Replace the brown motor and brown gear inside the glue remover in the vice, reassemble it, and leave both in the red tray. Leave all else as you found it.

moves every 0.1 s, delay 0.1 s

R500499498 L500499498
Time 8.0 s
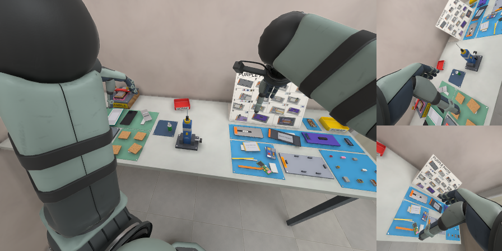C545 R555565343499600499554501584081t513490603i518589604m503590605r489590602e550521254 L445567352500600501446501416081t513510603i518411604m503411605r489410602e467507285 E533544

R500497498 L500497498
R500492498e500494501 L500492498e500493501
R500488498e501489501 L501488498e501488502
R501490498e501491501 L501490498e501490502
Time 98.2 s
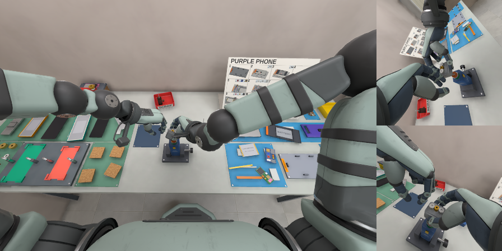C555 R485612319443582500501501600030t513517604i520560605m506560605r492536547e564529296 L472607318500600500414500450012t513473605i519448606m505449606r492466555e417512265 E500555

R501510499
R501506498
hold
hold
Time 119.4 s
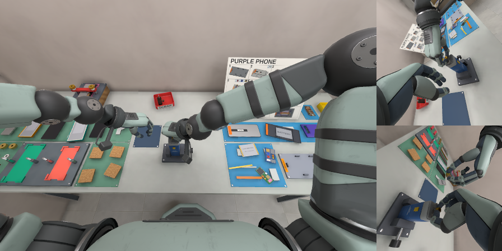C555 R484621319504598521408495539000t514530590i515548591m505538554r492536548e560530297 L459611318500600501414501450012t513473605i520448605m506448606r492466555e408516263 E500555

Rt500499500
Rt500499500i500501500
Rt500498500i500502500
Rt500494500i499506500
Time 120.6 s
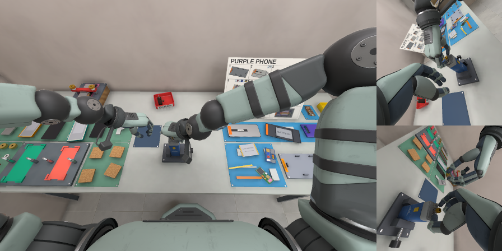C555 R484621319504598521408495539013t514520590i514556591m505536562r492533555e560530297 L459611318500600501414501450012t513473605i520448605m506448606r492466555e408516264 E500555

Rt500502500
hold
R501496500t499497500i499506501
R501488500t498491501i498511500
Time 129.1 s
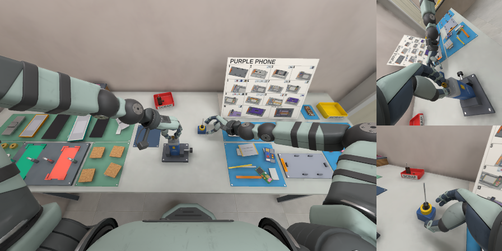C555 R523646350429571500501501600050t513509604i520571606m505571605r492533556e605574291 L484618321502600501407502462013t512475605i520449604m506448606r492466555e424518283 E500555

L498500499
L498492499i500498502
L498485498501501500500t501500500i500495502m500498500
L496484495501504500500t500503500i500497500
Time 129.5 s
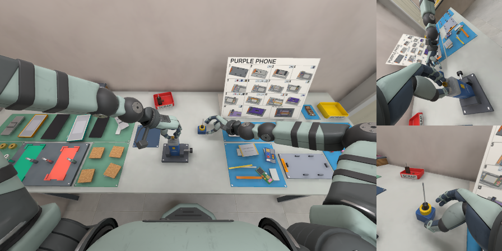C555 R523646349429571500501501600050t513509604i520571606m505571605r492533556e605573289 L483617320500600500407500462013t512473604i520447606m506448606r492466555e425517279 E500555

L493488494500508500500i500499499
L492492495500509500500
L492495496500508500500
L495497498500505500500
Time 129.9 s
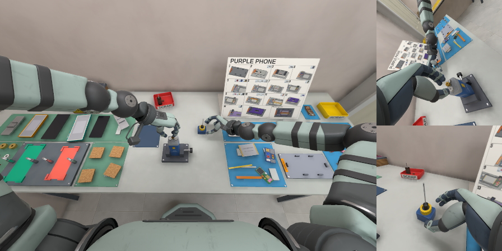C555 R523646349429571500501501600050t513509604i520571606m505571605r492533556e605573290 L481612319500600500404500471017t512475604i520445606m506446606r492466555e422515276 E500555

hold
hold
hold
L500506499
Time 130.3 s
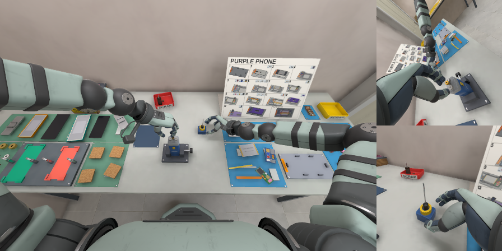C555 R523646349429571500501501600050t513509604i520571606m505571605r492533556e605573289 L480611318501600500403500476017t512476604i520445605m506446606r492466555e421515275 E500555

L501511499
L500509498
L500505499
L500504499
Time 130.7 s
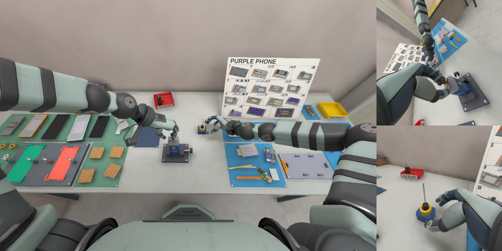C555 R523646349429571500501501600050t513509604i520571606m505571605r492533556e605573289 L480614318500600500403500475017t512476604i520445605m506446606r492466555e421516277 E500555

L500504499
Lm500499500
L499502499500500501500
Lm499498500
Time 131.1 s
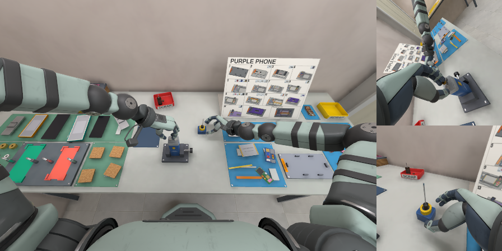C555 R523646349429571500501501600050t513509604i520571606m505571605r492533556e605573290 L480615318501600500403501476017t512476604i520446605m506447605r492466555e422517279 E500555

hold
R499500499t500502500m500498500 L498503499m499497501
R495504500500501500500t500503500i500496500m500495500 L498507499
R490508501 L498511499m500498501
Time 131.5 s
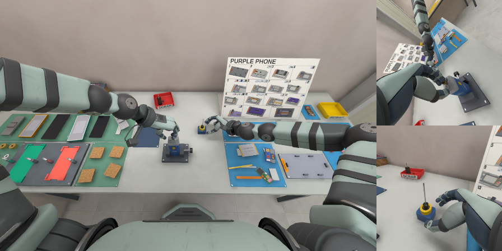C555 R523646349429571500501501600049t513509604i520571606m505570605r492533556e605573290 L480615318500600501403501476017t512476604i520446605m504446605r492466555e422517279 E500555

R489509501500501501500t500501500i500500499m500499500 L497514499i500498501m501498501
R489508500t500510499i500496499m500496499r500500499 L496518499
R491508500t500501500i500499500m500499500 L495522499i500495502
R492508501t500508499i500495500m500495499 L493526498m501495502
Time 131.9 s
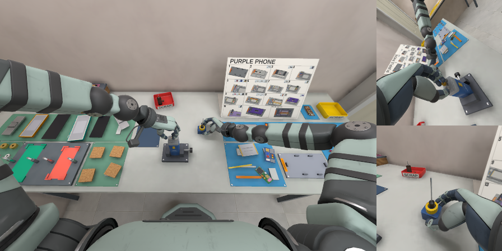C555 R518650350429570501502501600039t513514604i520567605m505566605r492533555e601576294 L481616320503600502403503476014t512476604i520450603m504448604r492466555e421518281 E500555

R494505502t500496500i500500501m500501500 L492526498i500492503m501493503
R501498501i500501500r500500501 L499501502500500500500t500501501i500489505m502490504
R503497501i500502500 Lt500501500i500489504m502491503
Li500495501m501498500
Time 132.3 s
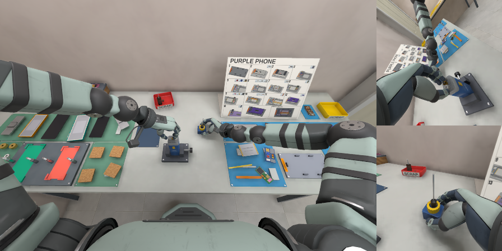C555 R518651350429570501503501600040t513513604i520566605m505566605r492533555e600577294 L482616320504600503403505476021t512476605i520442606m505442606r492466555e421519280 E500555

Li500503499m500503499
hold
R499500498 L498500497499500501500
R497502498 L495504496498499503500t501494499i500505499m499504499r500500499
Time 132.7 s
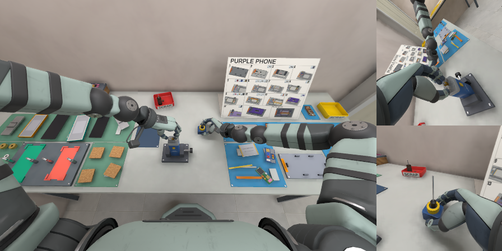C555 R518650350429570501502501600042t513512604i520567605m505566605r492533556e601577294 L482617319503600502403504476021t512476604i520443606m506443606r492466555e421518280 E500555

R497502498501499500500 L494505496498499504500t500501500i500502499m500502499r500501500
R498501498 L496503496t501496499i500504499m500504498r500500499
Lt500502501i500501500m500502500r500500501
Li500500501m500503500
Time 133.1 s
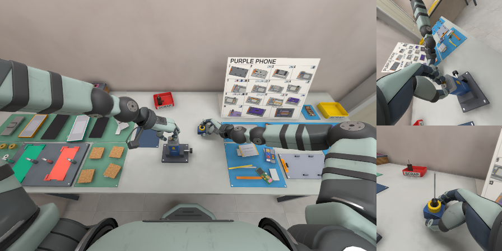C555 R517652349429570501502500600042t513512604i520567605m505566605r492533556e600577293 L480618318500600501403500475017t513474604i520445605m505443605r492466555e422518279 E500555

Rt500503500i500497500m500498500
Rt500506500i500495500m500496500 Lm500504499
Ri500495500m500496500 Li500501500
Ri500495500m500496500 Li500501499m501505498
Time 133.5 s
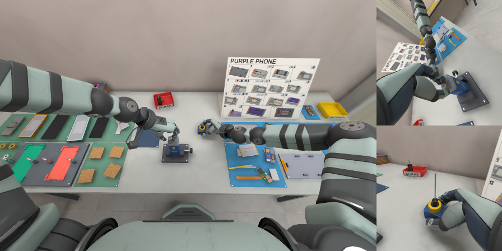C555 R517651349429570501502500600036t513515604i520564605m505564605r492533556e600577293 L480618318500600501403500475019t513476605i520445606m505443606r492466556e422518280 E500555

Rt500504500i500495500m500496500 Lm501506498
Rt500498500i500499500m500496500 Li499500499
Rt500502500i500498500m500499500 Lm501507498
Rt501517496i499492498m500494498r500500498
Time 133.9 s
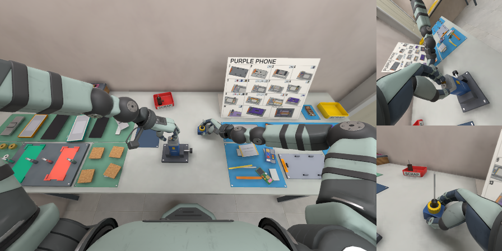C555 R517651349428570501502500600032t513516604i520561606m505560605r492533556e600577293 L480618318500600501403500475019t513476605i520445605m505443606r492466556e422518279 E500555

Rt503531490i498485496m500488496
Rt503535486i498482494m500485494r500500497 Lm500508498
Rm500484494 L498498497
Rt504534486i498480494m499483493r500500498 L498491497m500509497
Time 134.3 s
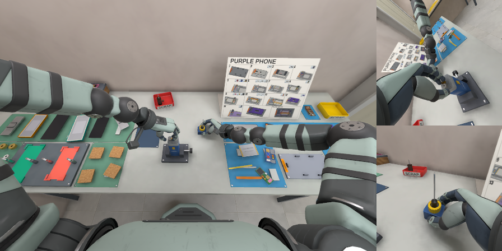C555 R517652349429570501502500600028t513519604i520560605m506560605r492534553e600577293 L480618318500600501403500475019t513476605i520445605m505443606r492466556e422518279 E500555

Rr500500498 L499484497i499501500
Rr500500498 L499481497m500505498
L499485499m500496501
Rr500500498 L500493500i501500500m500494502
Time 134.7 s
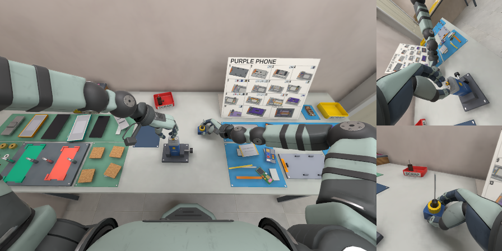C555 R517651349429570501502500600028t513519604i520559605m505560605r492534551e601577294 L480612318500600500403500475015t513476605i519446605m505451603r492466556e422515276 E500555

L500498500
hold
R500497499r500501498
R500493499
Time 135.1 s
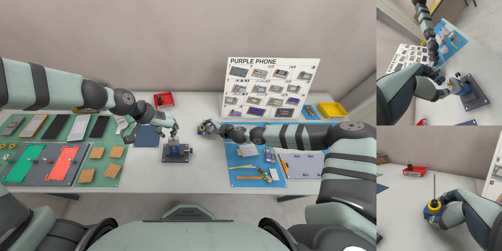C555 R517651349429570501502500600028t513519604i520559605m505560605r492534550e600577293 L480611318500600500403500475018t513476605i520446605m505446605r492466556e422514274 E500555

R500489499
R500488499
R500490499r500501499
R499494499
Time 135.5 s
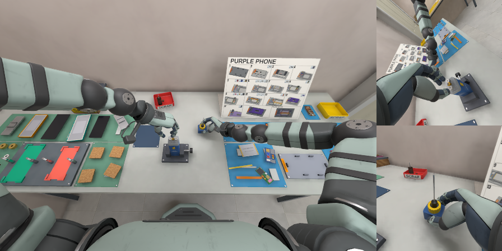C555 R517647349429570501502500600028t513519604i520559605m505560605r492535548e601575293 L480611318500600500403500475018t513476605i520446605m505445605r492466556e422514274 E500555

hold
R500499499
hold
L500503499
L499511500
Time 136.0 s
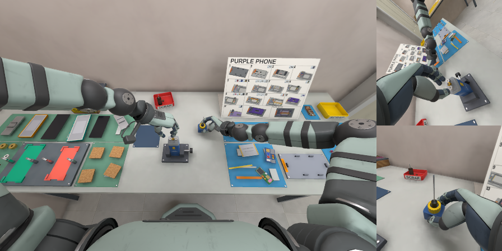C555 R517646349429570501502500600028t513519604i520559605m505560605r492535547e602574293 L480611318500600500403500475018t513476605i520446605m505445605r492466556e422514274 E500555

L499516500
L499514500500500499500
L499511500
L499510499
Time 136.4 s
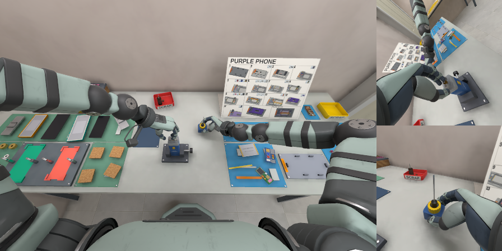C555 R517646349429570501502500600028t513519604i520559605m505560605r492535547e602574293 L480616318500600500403500476018t513476605i520446605m505445605r492466556e422517279 E500555

L499512498
L497516498i500498501
L495519498
Li500495503
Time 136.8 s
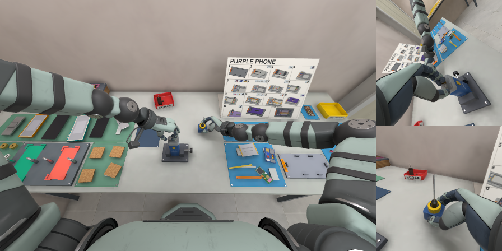C555 R517646349429570501502500600028t513519604i520559605m505560605r492535547e601574294 L481619319502600501403503476015t513476605i520449603m505447604r492466556e421519282 E500555

L494514498i501493504m501497502
L494507498i501491504m501496502
L495499498i501490504m501495502
L497492498i501491503
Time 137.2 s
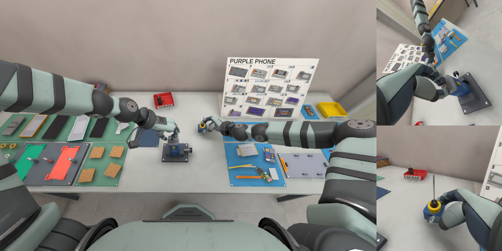C555 R517647350428570501502500600028t513519604i520559605m505560605r492535547e601574294 L480618319502600501403502476016t513476605i520449604m505446605r492466556e421519282 E500555

L499486498i500492503
L501482498i500497501m500501500
L501484497i500503499m500502499
L500491498i500506498
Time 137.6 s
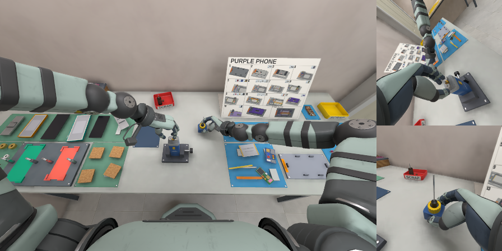C555 R517646349429570501502500600028t513519604i520559605m505560605r492535547e602574292 L480613318501600500403500476022t513476605i520439608m506443606r492466556e422516276 E500555

hold
hold
hold
hold
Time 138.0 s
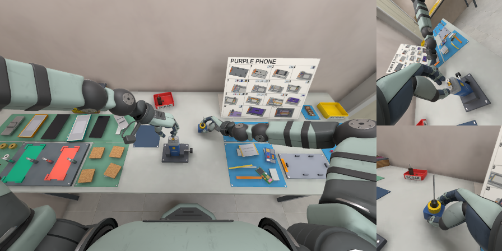C555 R517646349429570501502500600028t513519604i520559605m505560605r492535547e602574293 L480611318500600500403500476018t513476605i520445606m506445605r492466556e422515275 E500555

L499499498
R499495497t504530489i498484495m500486495r499501499 L498497502500498500500i500502499
R496483495t504523493i498487497m500489497 L495491509500494500500t500495499i499504499m500502500r500500499
R491470491t503518495i498490498m500492498 L493486518500490500500t500499500i500502500m499500500
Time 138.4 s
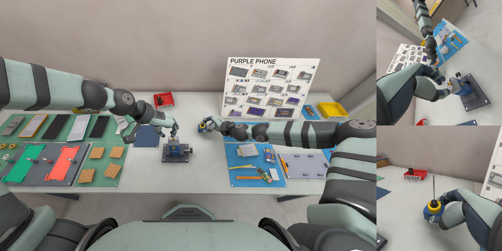C555 R517646349429570501502500600028t513519604i520559605m505560605r492536547e602574293 L480611319500600500403500474018t513476605i520445606m506445605r492466556e421515275 E500555

R485462484499500500500t502515496i499491498m500493498 L491484526500486500500t500498499m500501500
R479459477t501513497i499492498m500494498 L490484530500485500500t500501500m500501500
R475460473t501511498m500495499 L490486526500487500500
R472463471t501510498i499493499e489477505 L493491518500491501500
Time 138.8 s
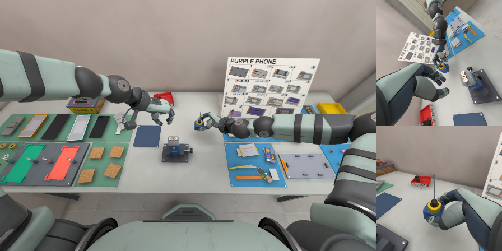C555 R511631342428570501502501600029t514518604i520560606m505560605r491536546e602564291 L476604329500600500410500457014t513474604i520447605m505446605r492466555e421514273 E500555

R470466470t501510498i499494499m500496499 L497496508
R469469469t501510498m500497499 L499499501501499500500
R468473469t500509499i500495499
R469478472r500500501
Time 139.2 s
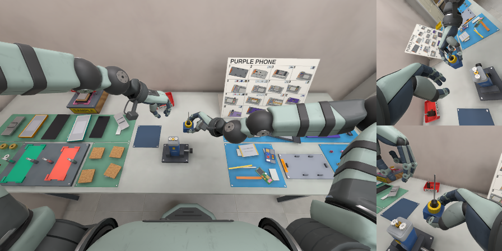C555 R498616329428570500501501600030t514518604i520560606m505560605r491536546e595553294 L475602335500600500414500450015t513474604i520447606m506447605r492466555e422514274 E500555

R472486477
R479496484499500501500t501509498
R488504491
R495507497t501508498
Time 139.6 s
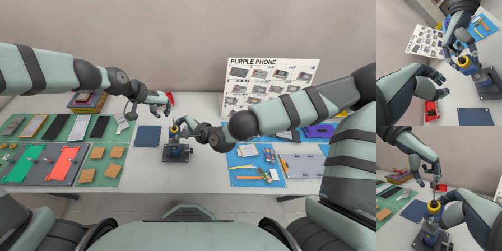C555 R487610320428570500501501600030t513517605i520560606m506560605r491536547e580541299 L475602335500600500414500449015t513474604i520447606m506447605r492466555e423514274 E500555

R499504499
hold
hold
hold
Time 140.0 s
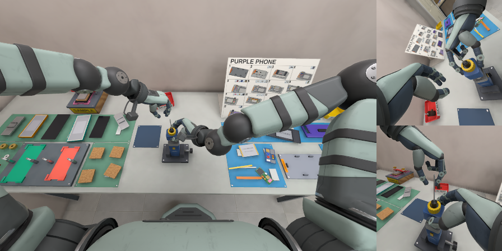C555 R485612319428569500501502600030t513517604i520560606m506560605r491536547e577542300 L475603334500600500414500450015t513474604i520447606m506447605r492466555e422514273 E500555

hold
R501500499
hold
hold
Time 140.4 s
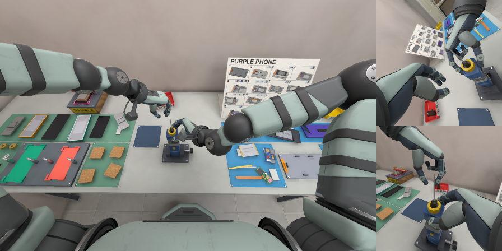C555 R485612319428569500501502600030t513517604i520560606m506560605r491536547e578542300 L475602334500600500414500450015t513474604i520447606m506447605r492466555e422514274 E500555

hold
R500502498 L504499491
R500504498 L509500484
R500505498 L511500481
R501504499 L512500481
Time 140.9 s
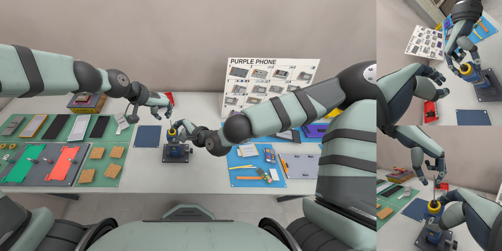C555 R486613319428569500501502600030t513517604i520560606m506560605r491536547e578543300 L477603331500600500414500450015t513474604i520447606m506447605r492466555e423512272 E500555

R501503499 L512499480
R500503499 L512500480
L511500482
L509500484
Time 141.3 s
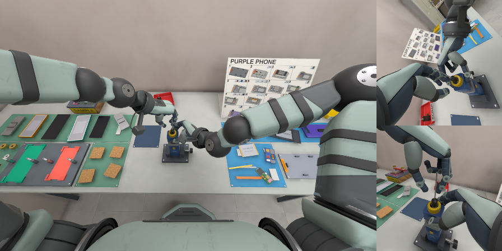C555 R485615319428569500501502600030t513517604i520560606m506560605r491536547e578545301 L481603323500600500414500449015t513474604i520447606m506447605r492466555e425510269 E500555

L505500489
hold
hold
hold
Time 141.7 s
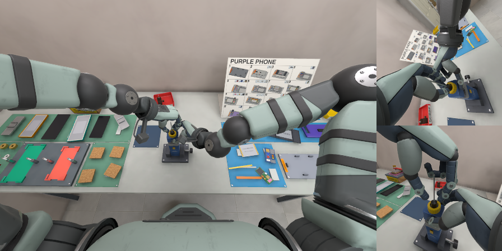C555 R485615319428569500501502600030t513517604i520560606m506560605r491536547e577545301 L484603319500600500414500449015t513474604i520447606m506447605r492466555e426509267 E500555

R500501499501499499500 L500506499
R500502499502499498500 L500513499t500499500i500501500m500501500
R500503499 L500513499500501500500t500497500i499502500
R500503499 L500510499t501494499i499504499m500503499r500500498
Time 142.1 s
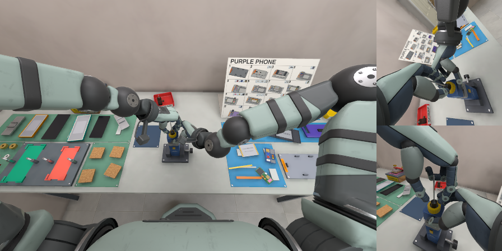C555 R485616319429570500500500600030t513517604i520560606m506560605r491536547e577545302 L484606319500600500414500450014t513474604i520447606m506447605r492466555e426510270 E500555

R500503499 L500508499t500499500i500501500m499500500r500500501
R500503499 L500507499t500501500m500500501r500500501
R500504499 L500508499i500499500
R500503499 L499510499i500499500
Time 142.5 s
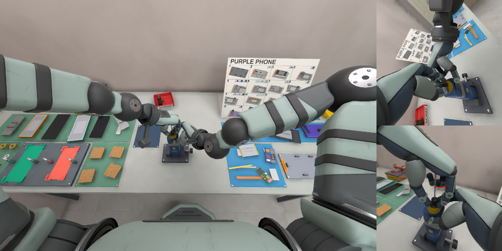C555 R485617319429570500500500600030t513517604i520559606m506560605r491536547e577547302 L484610319500600500413500450010t513472604i520449605m505448605r492466555e427511273 E500555

R500501499 L498512498
L497515497i500497501
L497515498m500497501
L497514498t500502500i501493501m500494501
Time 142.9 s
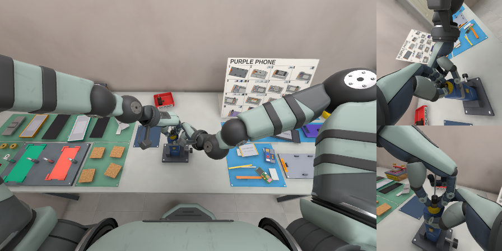C555 R485619320429570500500500600030t513517604i520560606m506560605r491536547e577548304 L484611320502600502413502450010t513474604i519451604m505451604r492466556e427513275 E500555

L497508498t500504501i501490502m500492502
L497502499i501489502m500491502
L499494499t500506501i501490502m500491502
L500486500i501490502m501492502
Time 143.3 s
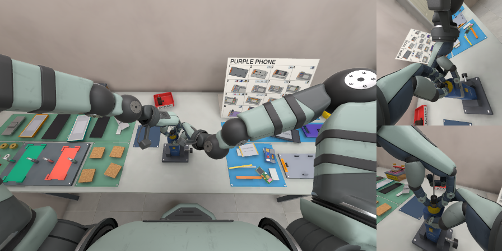C555 R485618320429570500500500600030t513517604i520560606m506560605r491536547e577548303 L484611320501600500413501450014t512475604i520448604m505448604r492466556e427512274 E500555

L499479503t500501500i500499501
L495478507t500499500i500504500
R500499499 L489484514m500503499
R500498499 L482491520m499505499
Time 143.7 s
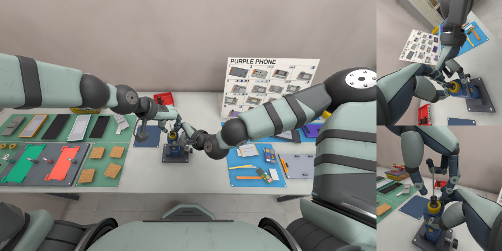C555 R485618319429570500500500600030t513517604i520559606m506560605r491536547e577548303 L483603321500600500413500450025t512478605i520441606m506440606r492466556e425510269 E500555

R500497499 L473495521
R500497499 L465496519
R500497499 L466496514
L473497510
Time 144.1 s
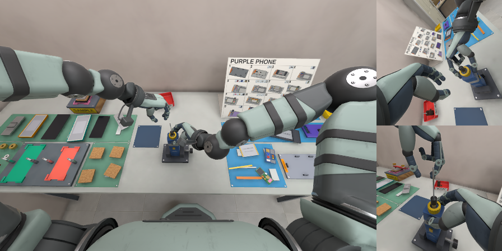C555 R485618319429571500500500600030t513517604i520559606m506560605r491536547e577547302 L472601330500600500413500450020t512477605i520444606m505445605r492466556e419512269 E500555

L486498505
Rt503508499i500496499m499497499r500499501 L496499501
hold
hold
